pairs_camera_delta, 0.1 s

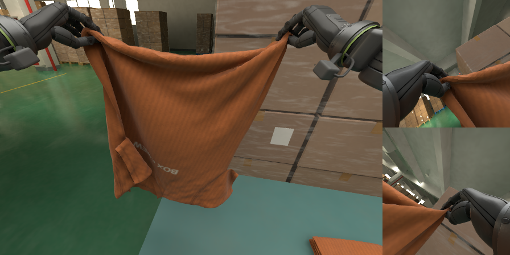R 200 -191 361, -28 -9 95, -13 -98 -14, 0, tips 7 44 100, 19 44 105, 0 50 107, -10 40 103, -23 42 92. L -199 -179 343, 42 1 91, -11 99 5, 0, tips 13 -44 100, 19 -53 106, 3 -49 104, -11 -44 102, -23 -46 92. Base. Head -3 32. Camera 831, 0 -85 -53

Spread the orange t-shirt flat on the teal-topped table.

R: position x=+7 y=-1 z=+1 rotation rx=-0.1 ry=+0.2 rz=+0.7 thumb thumb_x=+10 thumb_y=+24 thumb_z=-16 index index_x=-3 index_y=-18 index_z=-9 middle middle_x=+4 middle_y=-14 middle_z=-7 ring ring_x=+0 ring_y=+0 ring_z=+0 little little_x=+0 little_y=+0 little_z=+0 | L: position x=-7 y=+0 z=+0 rotation rx=-0.1 ry=+0.3 rz=-0.4 thumb thumb_x=+4 thumb_y=-21 thumb_z=-14 index index_x=-2 index_y=+24 index_z=-11 middle middle_x=+1 middle_y=+8 middle_z=-4 ring ring_x=+0 ring_y=+0 ring_z=+0 little little_x=+0 little_y=-1 little_z=+0
